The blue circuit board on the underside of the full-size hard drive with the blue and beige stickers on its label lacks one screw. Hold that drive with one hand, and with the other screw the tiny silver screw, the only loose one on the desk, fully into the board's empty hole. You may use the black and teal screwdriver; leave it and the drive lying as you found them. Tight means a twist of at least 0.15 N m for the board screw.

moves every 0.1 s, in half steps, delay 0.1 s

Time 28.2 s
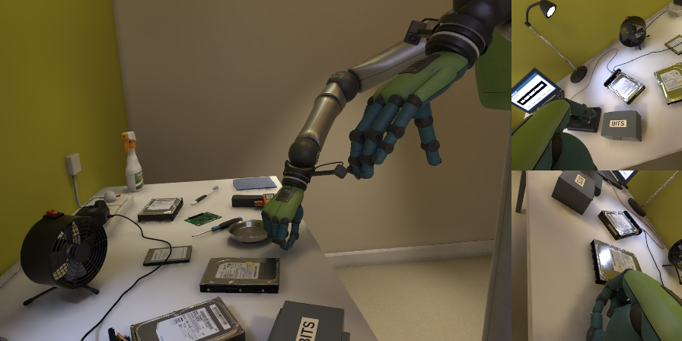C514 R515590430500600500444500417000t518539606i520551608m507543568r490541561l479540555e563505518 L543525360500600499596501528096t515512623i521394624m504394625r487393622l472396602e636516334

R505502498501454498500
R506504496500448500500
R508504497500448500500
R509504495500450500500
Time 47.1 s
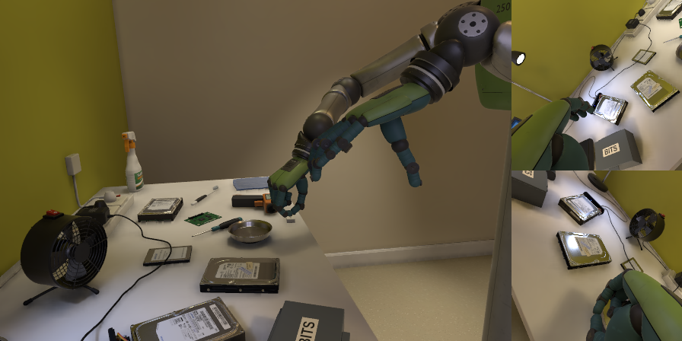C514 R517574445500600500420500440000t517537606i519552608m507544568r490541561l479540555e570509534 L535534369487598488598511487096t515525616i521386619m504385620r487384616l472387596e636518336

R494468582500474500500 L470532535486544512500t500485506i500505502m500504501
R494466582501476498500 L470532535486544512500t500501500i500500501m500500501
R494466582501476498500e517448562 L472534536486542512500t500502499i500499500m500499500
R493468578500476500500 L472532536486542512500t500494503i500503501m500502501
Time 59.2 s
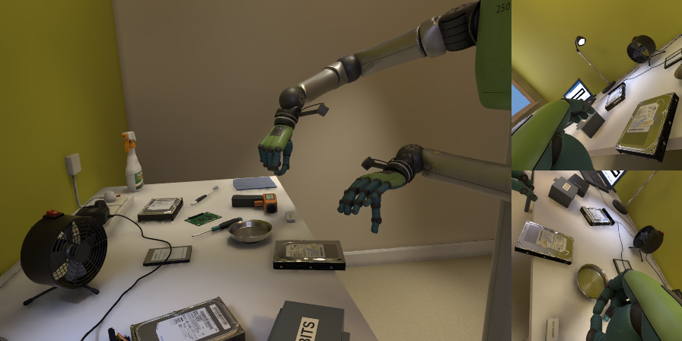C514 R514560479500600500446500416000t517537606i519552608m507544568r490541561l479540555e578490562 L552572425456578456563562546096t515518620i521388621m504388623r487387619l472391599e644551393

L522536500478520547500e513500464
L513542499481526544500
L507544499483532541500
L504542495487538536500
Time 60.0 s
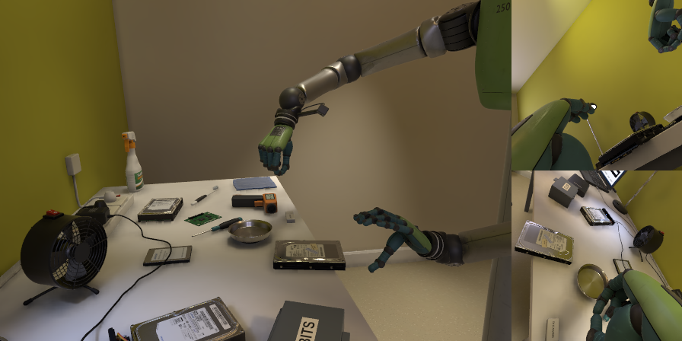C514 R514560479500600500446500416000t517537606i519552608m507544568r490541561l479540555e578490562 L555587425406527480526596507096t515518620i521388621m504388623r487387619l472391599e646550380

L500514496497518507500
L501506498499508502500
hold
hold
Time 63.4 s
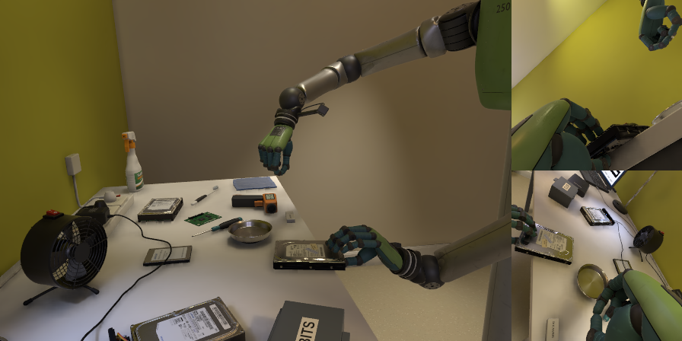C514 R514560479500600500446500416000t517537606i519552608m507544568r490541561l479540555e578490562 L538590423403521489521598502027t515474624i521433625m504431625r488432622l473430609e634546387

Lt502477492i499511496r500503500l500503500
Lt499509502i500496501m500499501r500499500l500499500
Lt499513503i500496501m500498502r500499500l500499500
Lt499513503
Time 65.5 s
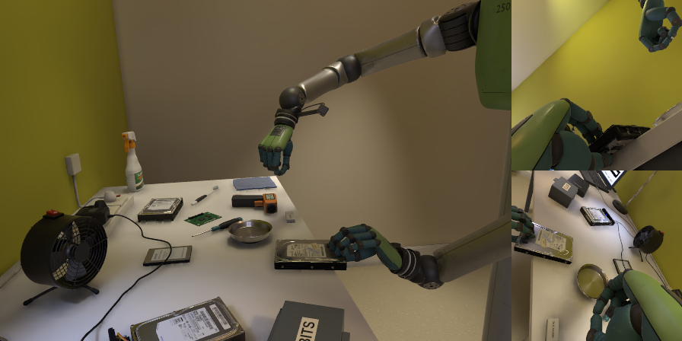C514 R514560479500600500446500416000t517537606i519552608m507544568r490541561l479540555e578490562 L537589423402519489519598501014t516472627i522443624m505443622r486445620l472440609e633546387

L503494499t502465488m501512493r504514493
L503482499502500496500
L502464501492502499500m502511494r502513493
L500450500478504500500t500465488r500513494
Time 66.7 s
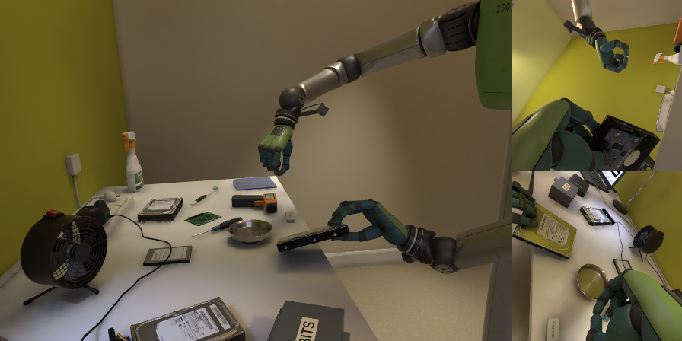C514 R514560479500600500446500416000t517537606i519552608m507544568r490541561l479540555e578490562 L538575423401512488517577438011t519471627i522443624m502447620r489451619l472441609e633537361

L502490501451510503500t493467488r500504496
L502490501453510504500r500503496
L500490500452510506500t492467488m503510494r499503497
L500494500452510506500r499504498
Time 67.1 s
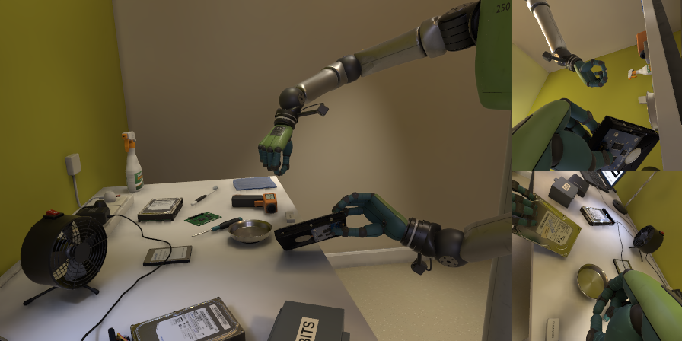C514 R514560479500600500446500416000t517537606i519552608m507544568r490541561l479540555e578490562 L538573424401506492510549413011t519471627i522443624m502447620r489449617l472441609e632531353

L502496501453510504500m502510494r499505499
L501496498453510504500t492468488m501509494r501506500
L501498498452510506500r502507500
L501498498452510506500t491468488m502510494r503507499
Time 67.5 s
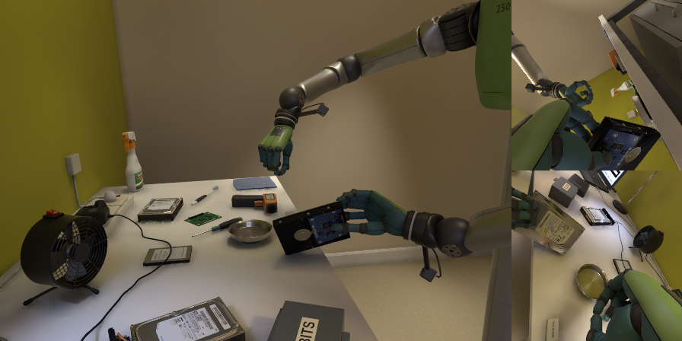C514 R514560479500600500446500416000t517537606i519552608m507544568r490541561l479540555e578490562 L538572424400501498502514401011t518471627i522443624m503446621r487450619l472441609e631526346

L503500499453510504500t491468489m501509495r503507497
L501500498451510503500t490468489r502506495e499482482
L500502500451510503500m503509495r501504496
L498504499452508506500t489468489r500502497
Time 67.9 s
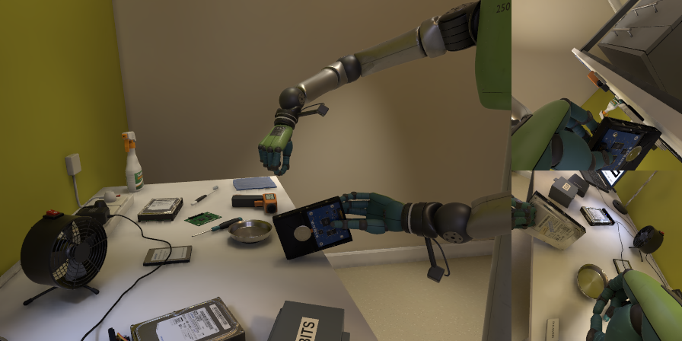C514 R514560479500600500446500416000t517537606i519552608m507544568r490541561l479540555e578490562 L539572424400499505495477403011t518471627i522443624m502447620r489450619l472441609e631522342

L500504500452510506500m502509495r500502497e492488494
L502504501452510506500i499515493m501509495r499503496e462458493
L500506500451510508500t490469489r499506495e434434496
L500508500449510507500m503511494r500509495
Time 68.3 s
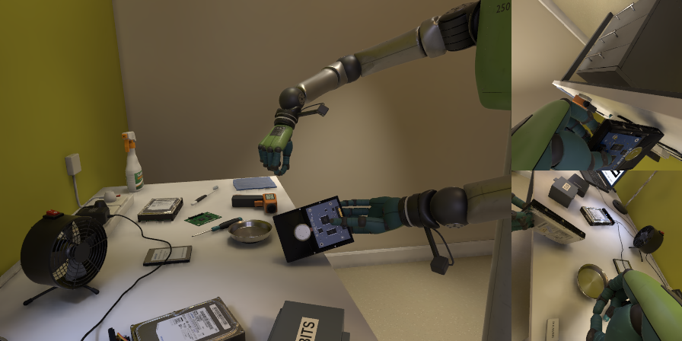C514 R514560479500600500446500416000t517537606i519552608m507544568r490541561l479540555e578490562 L539573424401499513490444418012t515471627i523443623m501446621r487447618l472441609e628517340

L501510498449508507500i497514494r502511495
L501512498451508508500r503510497
L499512497451508508500m502510495r503509498
L499510497451508508500m502509495r503509498e444452541
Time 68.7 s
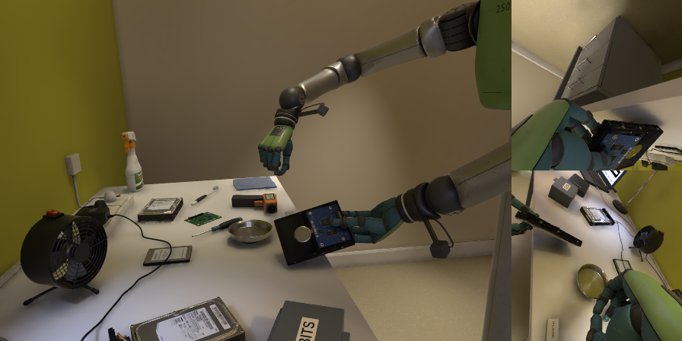C514 R514560479500600500446500416000t517537606i519552608m507544568r490541561l479540555e578490562 L539576425402500520489418445012t515471627i522443623m502446621r487448619l472441609e612502344

L500512500450508509500m502510494r503511496e460472539
L500516500450506509500r502512494e473492534
L500518500450506509500i498515493r500512493e480504533
L499516502452506510500t491468488m503509495r500509494e488514529
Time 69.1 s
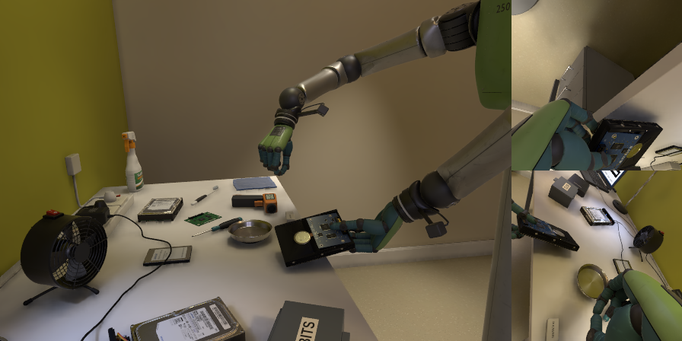C514 R514560479500600500446500416000t517537606i519552608m507544568r490541561l479540555e578490562 L539579424403503525492402480012t515472627i522443624m501447621r489450620l472441609e603495352

L501518503455506509500r500507495e495524526
L502520501459506509500t491469489r501505495e502532520
L501526503469504506500m501508496e508540516
L499530502481502505500r501506495e514544513
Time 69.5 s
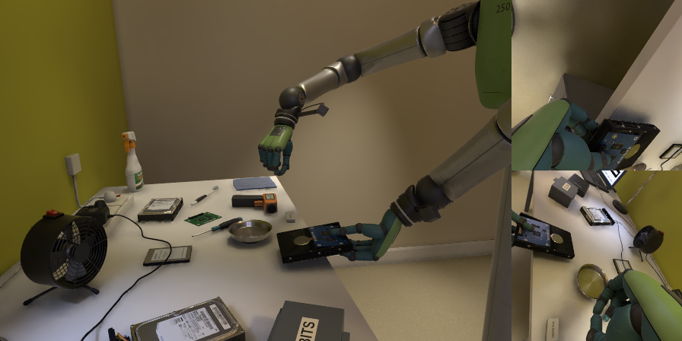C514 R514560479500600500446500416000t517537606i519552608m507544568r490541561l479540555e578490562 L539584425404506528497401512012t514471627i521443623m503446621r488449618l472441609e601500358

L502526501490502504500r502508496e516536504
L502516501t493469489m502509495r502509496e515526500
L500508500m502510495r502511497
Lr501510497
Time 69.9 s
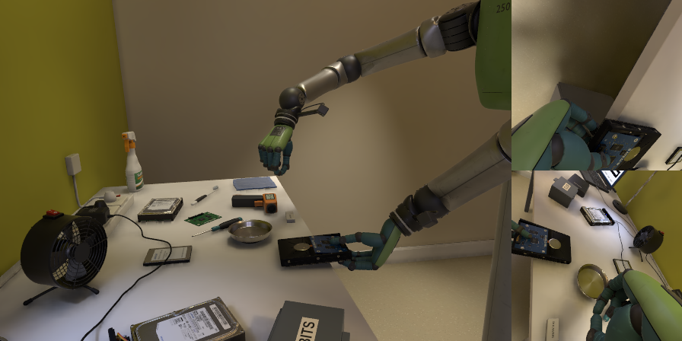C514 R514560479500600500446500416000t517537606i519552608m507544568r490541561l479540555e578490562 L539589425404506529499402519012t514471627i521443623m502446621r488449618l472441609e604507359

Lm503510495r501511497
Lr501511495
Lm503510494r502511494
Lm502509495r502510493
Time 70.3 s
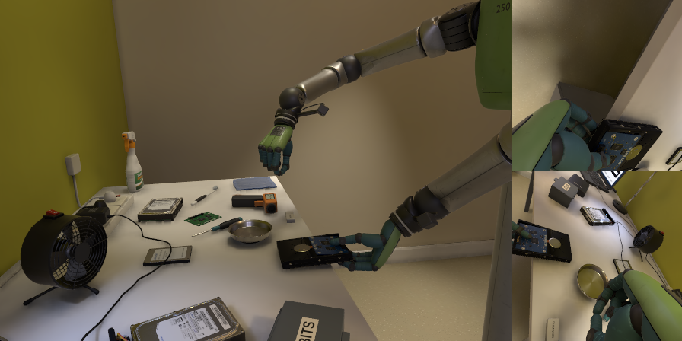C514 R514560479500600500446500416000t517537606i519552608m507544568r490541561l479540555e578490562 L539590425404506529499402519012t514471627i521443623m502446621r487450620l472441609e604508359

Lr502508494
L500500500m503510494r501507495
L500502500r502507494
L500506500r501508494
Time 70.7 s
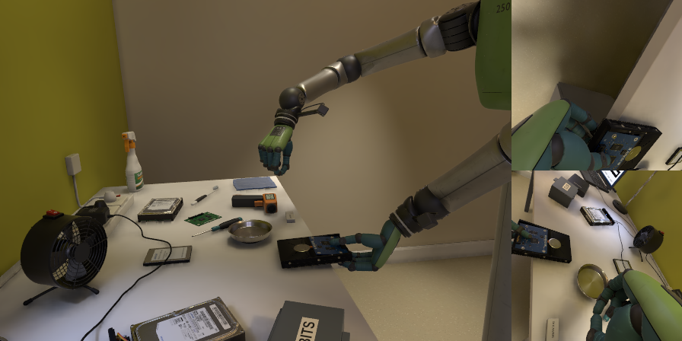C514 R514560479500600500446500416000t517537606i519552608m507544568r490541561l479540555e578490562 L539590425404506529499402519012t514472627i521443623m501446621r488449619l472441609e604508359

L502510501
L502512501r501509495
L500512500t494468489r501510495
L500508500r501511495
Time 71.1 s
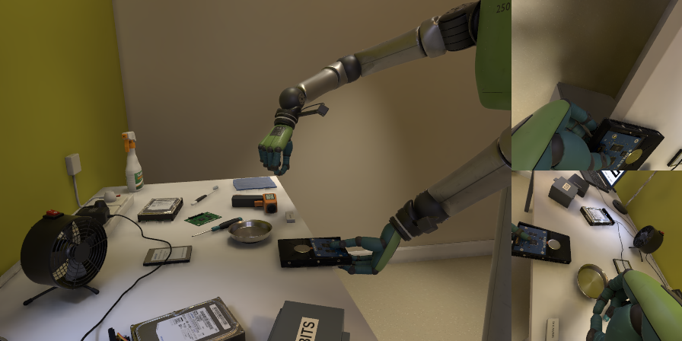C514 R514560479500600500446500416000t517537606i519552608m507544568r490541561l479540555e578490562 L539592425404505529500402519012t513472627i521444623m501447621r489449618l472441609e605509360

L503508499m503509495r501511496
L503508499
Li500513494
Lm502507496
Lt494465488r502509494
Lt505463488i498514493m503512491r500499500
Lt503477495i498509497m501507496
L501504498t501477495r500499500
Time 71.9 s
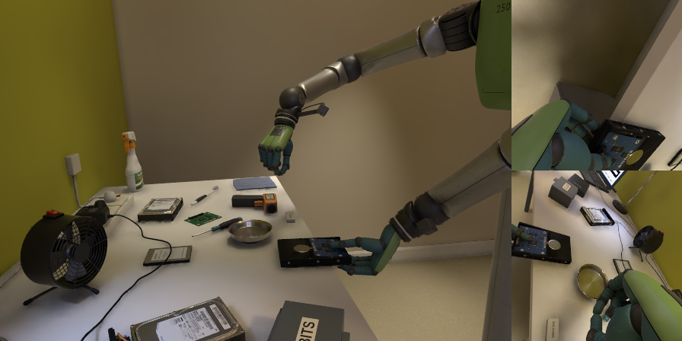C514 R514560479500600500446500416000t517537606i519552608m507544568r490541561l479540555e578490562 L539592425404505529500402518012t515474627i522445623m503448620r487450619l472441609e605510360

L501502498i499508496m502507496r500501499
hold
L501502498
Lt500486497i500505498m501504498
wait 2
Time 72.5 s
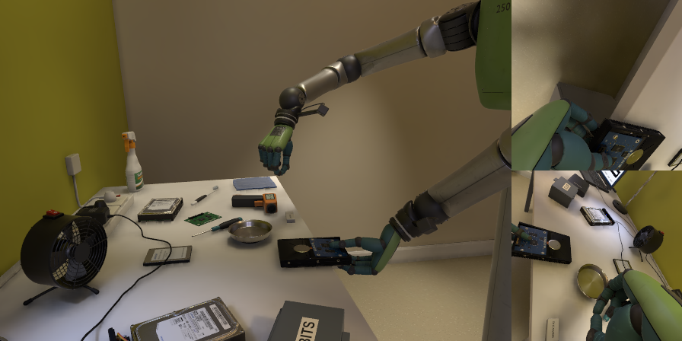C514 R514560479500600500446500416000t517537606i519552608m507544568r490541561l479540555e578490562 L539592425404505529500402519014t515474627i522444623m502447621r487449619l472441609e605510360

Lt500501500i500499500m500499500r500499500l500498500
Lt501501500
Lt501501500i500499500m500499500r500499500l500498500
Lt501501500i500499500m500499500r500499500l500498500
Lr500499500l500498500
Lt500501500i500499500m500499500r500499500l500498500
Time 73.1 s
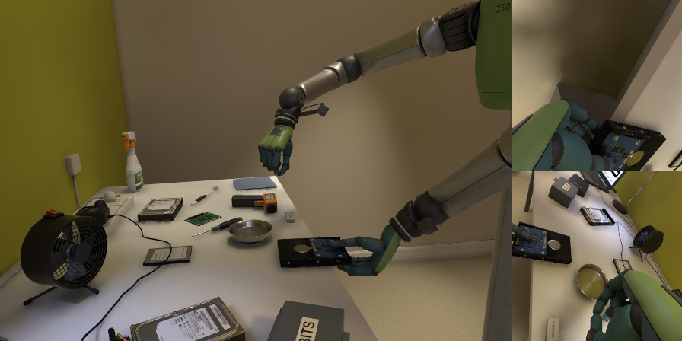C514 R514560479500600500446500416000t517537606i519552608m507544568r490541561l479540555e578490562 L540592425404506529500402519019t516477627i522442623m502445621r487447619l472437609e605510360

Li500499500m500499500r500499500l500498500
Lm500499500r500499500l500498500
Li500499500m500499500r500499500l500497500
Lt499501500m500498501r500498501
Li500497501m500497502r500498501l500497500
Lr500498501
Lt499494499i500497501m500497501r500498501l500497500
Li500497500m500497501
Lt499494499i500498500r500498500
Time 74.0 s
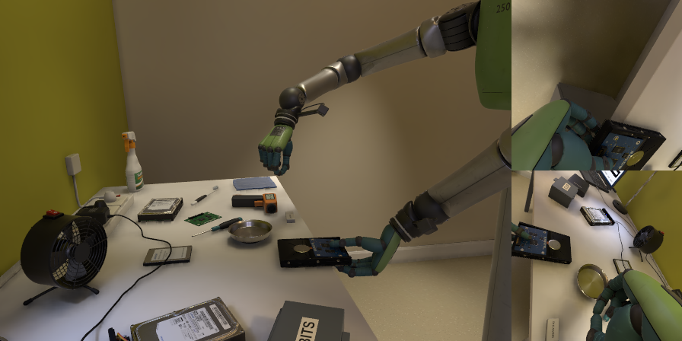C514 R514560479500600500446500416000t517537606i519552608m507544568r490541561l479540555e578490562 L539592425404506529500402519023t515476627i522437624m502440623r487443621l472431609e605510360

Lt499495499i499499500m500497501
Lt499495499i499501500r500498500l501500500
Lm500497501r500498501
Lr500498501
Li500500501r500498500
Li500499500
Li500499500r500498500
Li500498500m501500500r500498501
Li500500501r500498501
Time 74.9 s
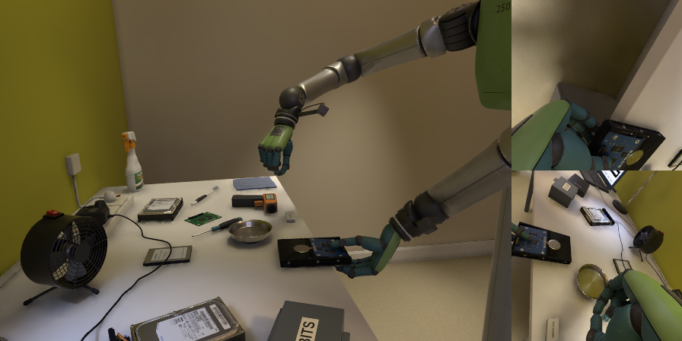C514 R514560479500600500446500416000t517537606i519552608m507544568r490541561l479540555e578490562 L539592425404506529500402519025t515475626i521436625m503436625r487437621l473430609e605510360

Lr500498500
R501500498 Li500500501
R503502488500504500500 Li500499500r500498500
R504506476500510500500
R509508454499518502500 Li500499500m501500500
R512510431501526503500
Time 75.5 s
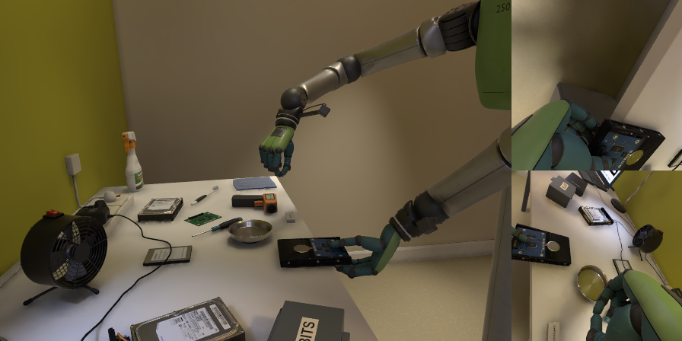C514 R515561476500600500443500418000t517537606i519552608m507544568r490541561l479540555e578491561 L539592425404506529500402519025t515475626i521435625m503436625r487435621l473430609e605510360

R514512415499532502500
R515512409499534502500
R518514410499534502500e474540433
R517514407499536502500e476542423
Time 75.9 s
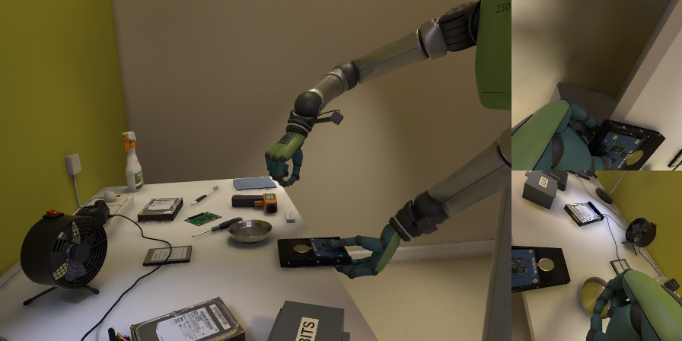C514 R518563459499600500427499432000t517537606i519552608m507544568r490541561l479540555e573498551 L539592425404506529500402519025t514475626i521435626m504436625r487435621l473430609e605510360

R517514409499536502500e479544415
R517512407498536504500e483544406
R516512405498536504500e488542399
R518516410499536502500e494538396
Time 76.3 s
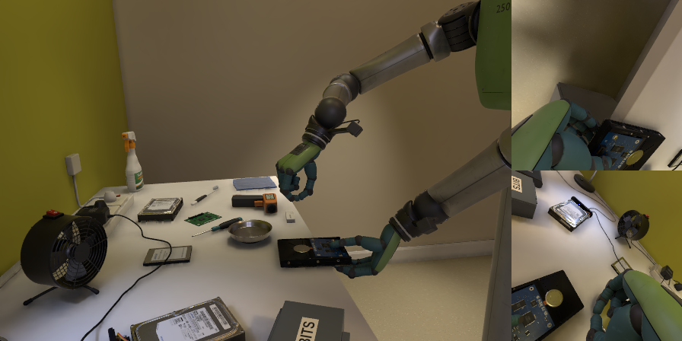C514 R522566439498600499411498454000t517537606i519552608m507544568r490541561l479540555e568507532 L539592425404506529500402519025t514475626i521435626m504436625r487435621l473430609e605510360

R520526417501532503500
R519538430501524503500
R516548457499514502500
R514552478499508502500
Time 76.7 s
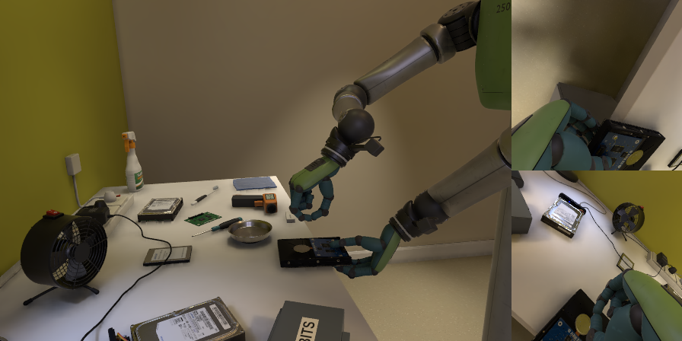C514 R525572421497600500403497476000t517537606i519552608m507544568r490541561l479540555e568516511 L539592425404506529500402519025t514475626i521435626m504436625r487435621l473430609e605510360

R510548491
R507538494500500500500
R505526498e502504494
R503514499
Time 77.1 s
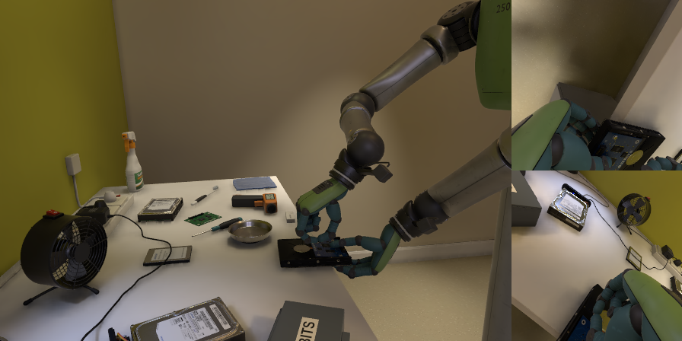C514 R528582418497600499402497480000t517537606i519552608m507544568r490541561l479540555e572521506 L539592425404506529500402519025t514475626i521435626m504436625r487435621l473430609e605510360

R500506500
hold
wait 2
R499502502
R499504502
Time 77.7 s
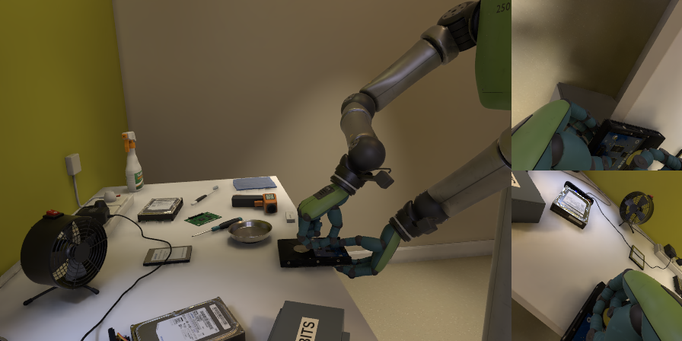C514 R528584417497600499402497480000t517537606i519552608m507544568r490541561l479540555e572521505 L539592425404506529500402519025t514475626i521435626m504436625r487435621l473430609e605510360

R499506502
R501508503
R501510503
R499508502
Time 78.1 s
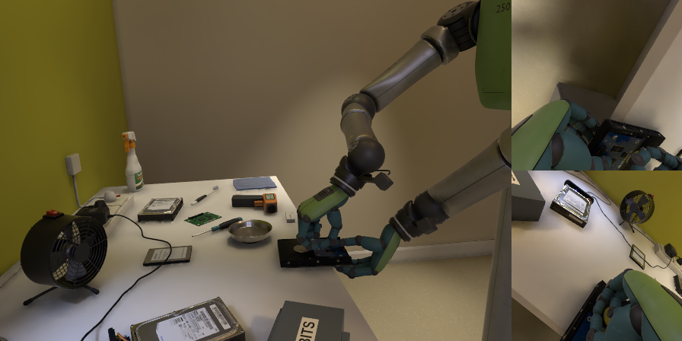C514 R528585418497600499402496480000t517537606i519552608m507544568r490541561l479540555e572521505 L539592425404506529500402519025t514475626i521435626m504436625r487435621l473430609e605510360

R500508500
R500506500
R500504500
hold
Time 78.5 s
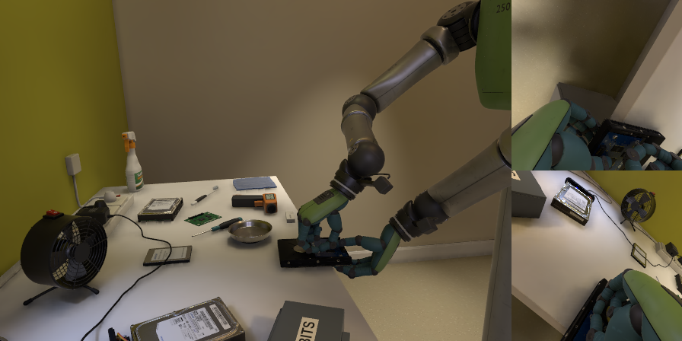C514 R528587418497600499402497480000t517537606i519552608m507544568r490541561l479540555e573522505 L539592425404506529500402519025t514475626i521435626m504436625r487435621l473430609e605510360

hold
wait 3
R500502500
R500504500
R500504500
